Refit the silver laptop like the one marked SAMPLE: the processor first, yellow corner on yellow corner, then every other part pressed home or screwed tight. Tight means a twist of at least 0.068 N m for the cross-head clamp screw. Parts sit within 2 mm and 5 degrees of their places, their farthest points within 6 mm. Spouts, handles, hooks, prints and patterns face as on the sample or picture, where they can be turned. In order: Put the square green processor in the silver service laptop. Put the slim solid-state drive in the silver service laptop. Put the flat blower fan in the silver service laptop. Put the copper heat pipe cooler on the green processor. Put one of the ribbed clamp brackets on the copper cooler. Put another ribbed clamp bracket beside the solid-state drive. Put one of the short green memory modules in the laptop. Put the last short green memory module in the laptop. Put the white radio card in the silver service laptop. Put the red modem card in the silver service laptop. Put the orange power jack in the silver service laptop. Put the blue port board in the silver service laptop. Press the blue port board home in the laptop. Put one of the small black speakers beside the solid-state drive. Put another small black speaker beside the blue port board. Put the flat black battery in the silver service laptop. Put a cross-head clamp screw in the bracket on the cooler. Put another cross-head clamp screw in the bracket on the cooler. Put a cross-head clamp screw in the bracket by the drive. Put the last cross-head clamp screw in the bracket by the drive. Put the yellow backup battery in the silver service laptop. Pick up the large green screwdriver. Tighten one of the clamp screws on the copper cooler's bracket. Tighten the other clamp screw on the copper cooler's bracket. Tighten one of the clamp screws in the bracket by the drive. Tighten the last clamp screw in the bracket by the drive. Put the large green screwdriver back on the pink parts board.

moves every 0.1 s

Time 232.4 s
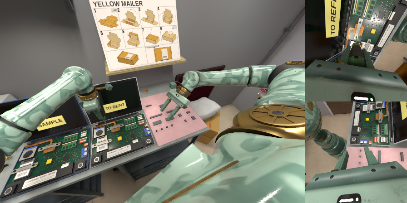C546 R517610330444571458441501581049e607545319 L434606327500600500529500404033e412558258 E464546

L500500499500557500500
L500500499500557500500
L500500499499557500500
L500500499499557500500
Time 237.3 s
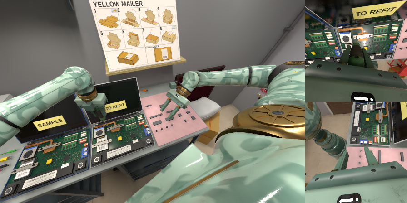C546 R517610330444571458441501581049e607545319 L434607327500600500600500492033e410551258 E464546

L500500500499557500500
L500500499500557500500
L500500499500558500500
L500500499500558500500
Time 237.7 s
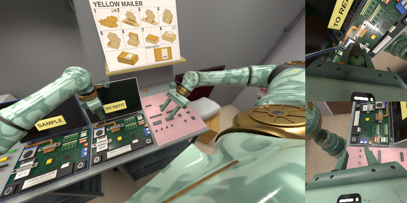C546 R517610330443571458441501581049e607545319 L434607327500600500557500418033e411556258 E464546

L500500499500557500500
L500500499499557500500
L500500499499557500500
L500500499499557500500
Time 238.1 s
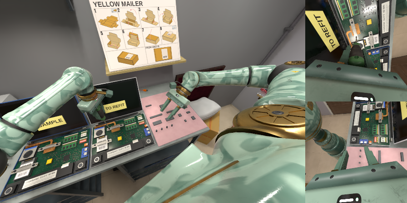C546 R517610330443571458441501581049e607545319 L434607327500600501475501403033e412560258 E464546

L500500499500557500500
L500500499500557500500
L500500499500557500500
L500500499499557500500
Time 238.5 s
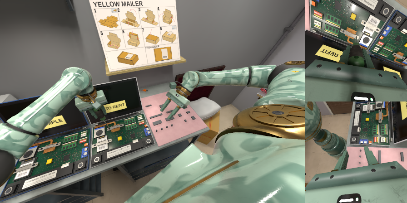C546 R517610330444571458441501581049e607545319 L434607327500600501410501457033e414563257 E464546

L500500499499557500500
L500500499500558500500
L500500499500557500500
L500500499500553500500
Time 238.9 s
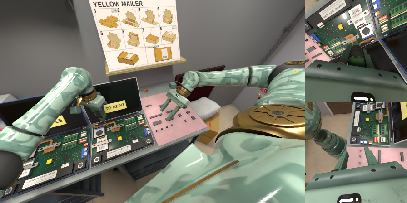C546 R517610330444571458441501581049e607545319 L435607327501600501409500541033e416566258 E464546

L500500500499533500500
L500500500499512500500
hold
hold
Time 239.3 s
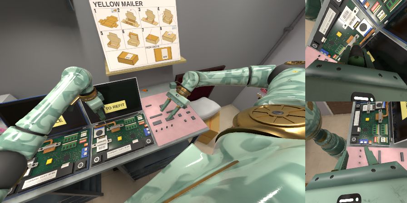C546 R517610330443571458441501581049e607545319 L434607327501600500425501566033e417567258 E464546

L500496499500500500500
L500493499500497500500
L500494500500477500500
L500498500500455500500e497496500
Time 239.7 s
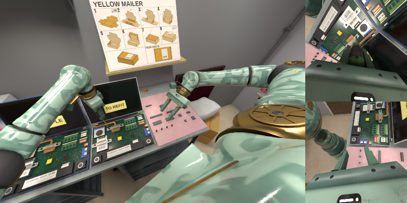C546 R517610330444571458441501581049e607545319 L434605327501600500416501554033e416565258 E464546

L500499500500445501500
L500499500500443501500
L500499499500443500500
L500499499500442500500
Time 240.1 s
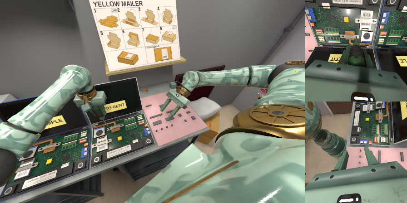C546 R517610330443571458441501581049e607545319 L434605327501600501404501473033e414563258 E464546

L500499499500443501500
L500499500500443501500
L500499500500443500500
L500499499500443500500
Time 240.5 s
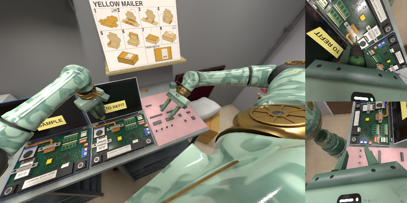C546 R517610330443571458441501581049e607545319 L434605327500600500459500409033e412558258 E464546

L500499499500443500500
L500499499500443501500
L500499499500442501500
L500499500500443500500
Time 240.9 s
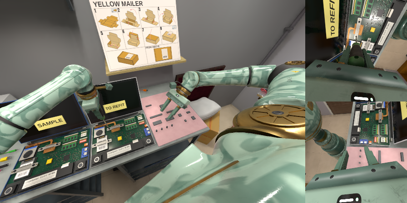C546 R517610330444571458441501581049e607545319 L435605327499600500544500410033e411554258 E464546

L500499500500443500500
L500499499500443500500
L500499499500443500500
L500499499500443500500
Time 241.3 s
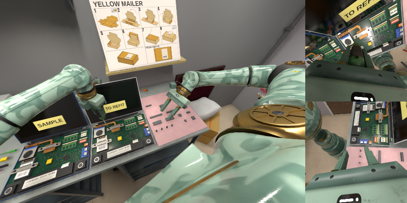C546 R517610330444571458441501581049e607545319 L434605327500600499597500475033e410550259 E464546

L500499499500442501500
L501499499500442501500
L501499500500443500500
L500500500500447500500
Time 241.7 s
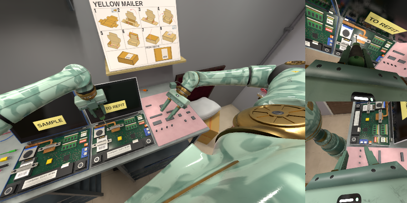C546 R517610330443571458441501581049e607545319 L435605327500600499581500558033e410545259 E464546

L500503499500466500500
L500506499500493500500
L500504499500523500500
L500502499500546500500
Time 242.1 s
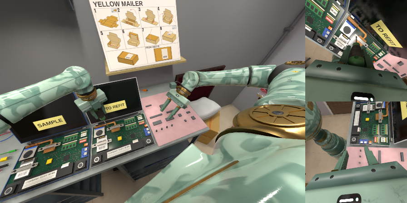C546 R517610330444571458441501581049e607545319 L435607327501600499572500569033e410545259 E464546

L500501499500555500500
L500501500500557499500
L500501500499558499500
L500501500500558500500
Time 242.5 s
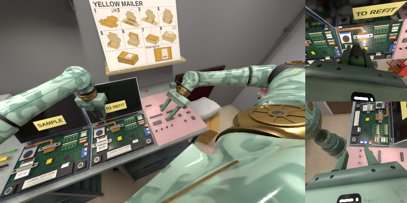C546 R517610330444571458441501581049e607545319 L434607327500600499600500492033e411550259 E464546

L501501499500558500500
L500501499500557499500
L500501499499559499500
L500501499500558499500
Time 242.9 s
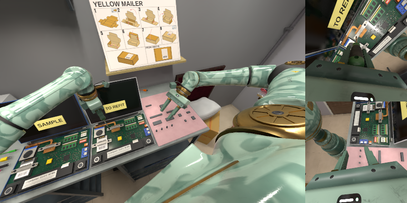C546 R517610330444571458441501581049e607545319 L434607327499600500558500419033e411554258 E464546

L500501499500558500500
L500501499500558500500
L500501500499558500500
L500501500499557500500
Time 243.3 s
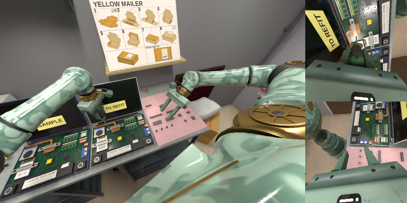C546 R517610330444571458441501581049e607545319 L435607327500600501475501403033e412559258 E464546

L500501499500558499500
L500501499500558499500
L500501499500558500500
L500500499500557500500
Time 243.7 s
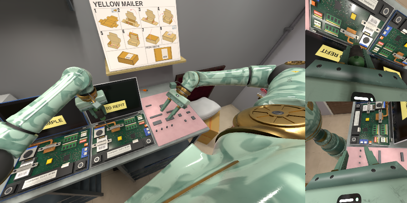C546 R517610330444571458441501581049e607545319 L435607327500600501410501457033e413562258 E464546

L500500499500557500500
L500500499500557500500
L500500499500558500500
L500500499499554500500
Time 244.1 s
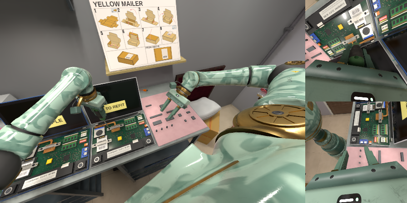C546 R517610330444571458441501581049e607545319 L435607327501600501409500541033e415566257 E464546

L500500500499533500500
L499500500500512500500
L500500499500502500500
hold
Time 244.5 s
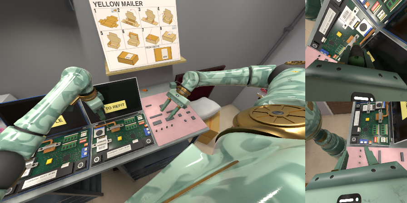C546 R517610330443571458441501581049e607545319 L434607327501600500425501566033e416566258 E464546

hold
L500497500500501500500
L500494500500498500500
L500494499500477500500
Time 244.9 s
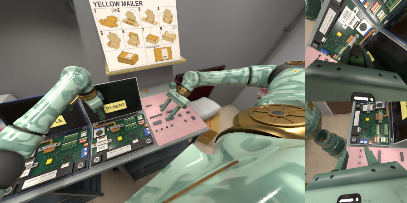C546 R517610330444571458441501581049e607545319 L435606327501600500424501565033e416566258 E464546

L500497499500454500500
L500499500500444500500
L500499500500443501500
L500499499500443501500
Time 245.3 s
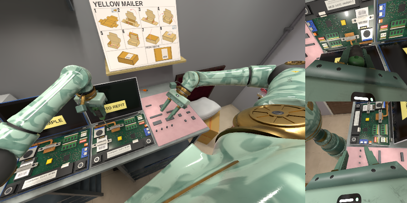C546 R517610330444571458441501581049e607545319 L435605327500600501400501494033e414562258 E464546

L500499499500443500500
L500499500500442500500
L500499500500443500500
L500499499500442501500
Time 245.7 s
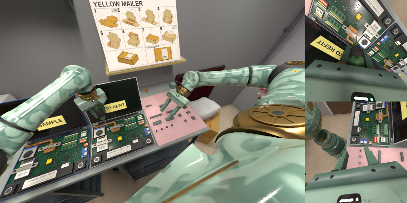C546 R517610330444571458441501581049e607545319 L435605327500600501440501420033e412558258 E464546

L500499499500442501500
L500499499500443500500
L500499499500443500500
L500499500500443500500
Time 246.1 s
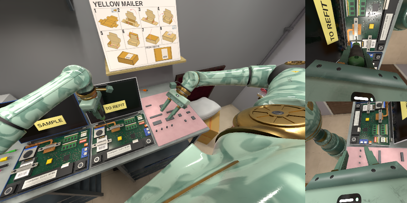C546 R517610330444571458441501581049e607545319 L435605327499600500523500403033e411554258 E464546

L500499500500443500500
L500499499500443500500
L500499499500443501500
L500499499500442500500
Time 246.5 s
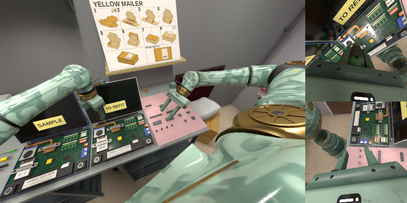C546 R517610330444571458441501581049e607545319 L435605327499600499589500455033e410549259 E464546

L500499499500442500500
L500500499500442500500
L500499500500443501500
L500499499500443500500
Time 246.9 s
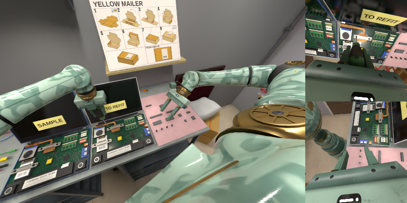C546 R517610330444571458441501581049e607545319 L435605327500600499592500539033e410545259 E464546

L500499499500447500500
L500503499500467500500
L501506500500492500500
L500505500500523500500
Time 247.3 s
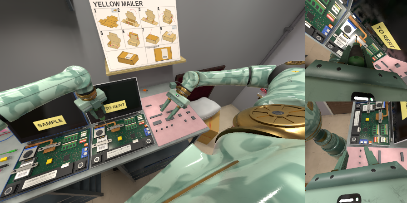C546 R517610330444571458441501581049e607545319 L435607327501600499562500578033e410543259 E464546

L500502499500546500500
L500501499500556499500
L500501500500558499500
L500501500500558499500
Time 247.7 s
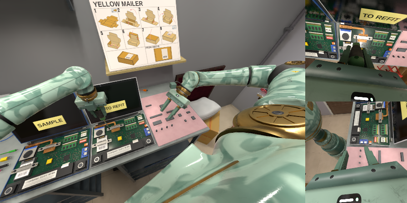C546 R517610330444571458441501581049e607545319 L434607327500600499599500514033e410548259 E464546

L501501499500559500500
L501501499500558499500
L500501500500558499500
L500501500500557499500
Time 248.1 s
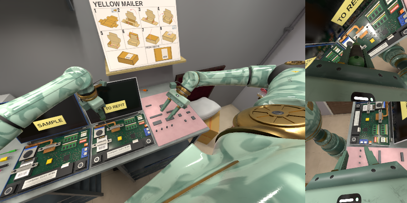C546 R517610330444571458441501581049e607545319 L434607327499600500575500433033e411552259 E464546

L500501499500558499500
L501501499500559499500
L501501499499558499500
L501501499499558500500
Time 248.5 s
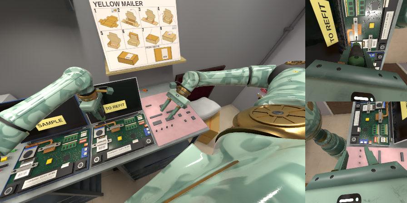C546 R517610330444571458441501581049e607545319 L435607327499600501497501400033e412557258 E464546

L500501499499558499500
L500501499499558499500
L500501499500558499500
L500501499500558499500
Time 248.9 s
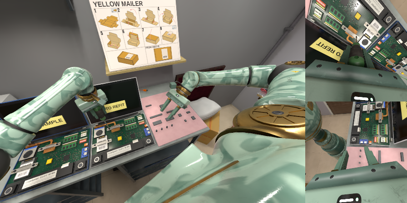C546 R517610330444571458441501581049e607545319 L435607327500600501421501438033e413561258 E464546

L500501499499558499500
L500501499499558500500
L500501499500558500500
L500501499500557499500
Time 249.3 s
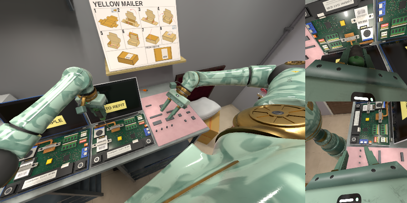C546 R517610330443571458441501581049e607545319 L435607327501600501402500520033e414564258 E464546

L499501499500554499500
L500501499500534500500
hold
hold
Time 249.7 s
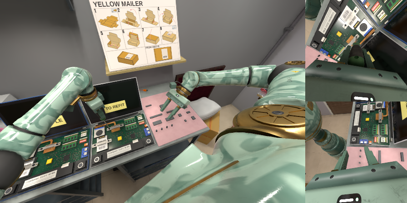C546 R517610330443571458441501581049e607545319 L435607327501600501425500566033e416566258 E464546

hold
L499497500500501500500
L499494500500498500500
L499494499500477500500
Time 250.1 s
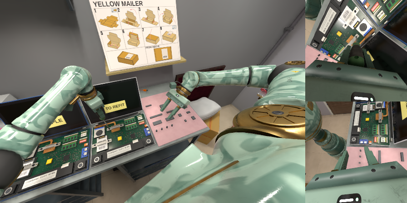C546 R517610330444571458441501581049e607545319 L435606327501600501421501561033e416565258 E464546

L500497499500454500500
L500499499500445500500
L500499500500443501500
L500499500500443501500
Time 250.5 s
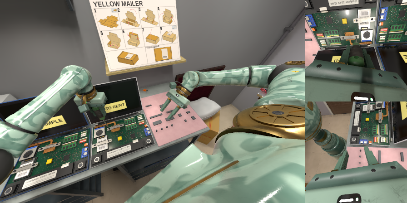C546 R517610330444571458441501581049e607545319 L435605327500600501401500483033e413562258 E464546

L500499500500443500500
L500499499500443500500
L500499499500443500500
L500499500500443500500
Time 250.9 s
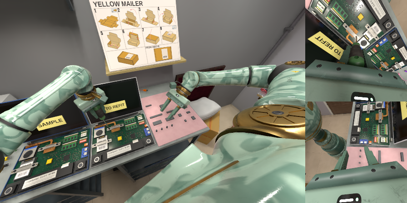C546 R517610330444571458441501581049e607545319 L435605327500600501449501414033e412558258 E464546

L500499499500443500500
L500499499500442501500
L500499499500442501500
L500499500500442500500
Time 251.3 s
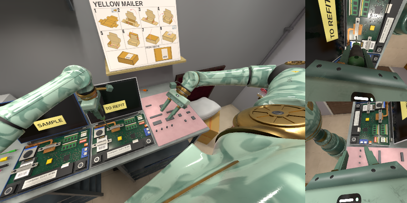C546 R517610330444571458441501581049e607545319 L435605327499600500533501406033e411554258 E464546

L500499500500442500500
L500499499500443500500
L500499499500443500500
L500499499500442500500
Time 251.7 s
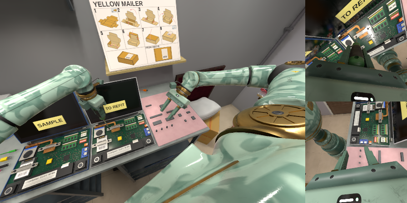C546 R517610330444571458441501581049e607545319 L434605327500600499594500465033e410549259 E464546

L500499500500443500500
L501499499500443500500
L501499499500443500500
L500499499500443501500
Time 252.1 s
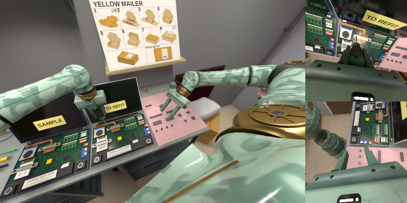C546 R517610330444571458441501581049e607545319 L435605327500600499587500549033e410544259 E464546

L500500499500446501500
L500503500500467500500
L500506500500492499500
L500505499500522500500
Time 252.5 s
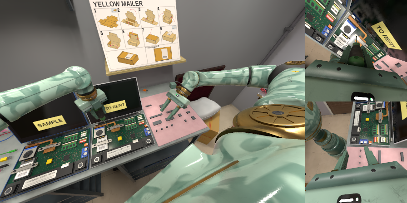C546 R517610330444571458441501581049e607545319 L435607327501600499566500575033e410543259 E464546

L500501499500545500500
L500501499500556500500e500509500
L499501500500558499500
L500501500500559499500
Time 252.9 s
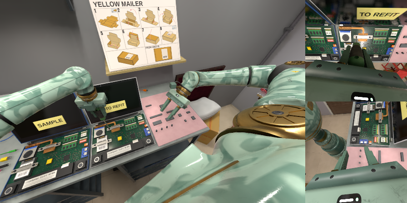C546 R517610330443571458441501581049e607545319 L434607327500600499600500503033e410546259 E464546

L500501500500559500500
L501501500500558500500
L500501499500558499500
L500501499500558499500
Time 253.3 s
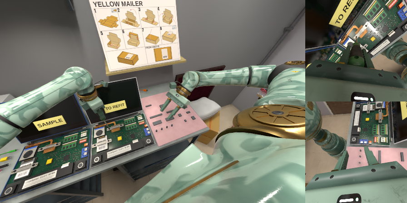C546 R517610330444571458441501581049e607545319 L434607327499600500567500426033e410551259 E464546

L500501499500558499500
L501501500500559499500
L501501500499559500500
L501501499499559500500
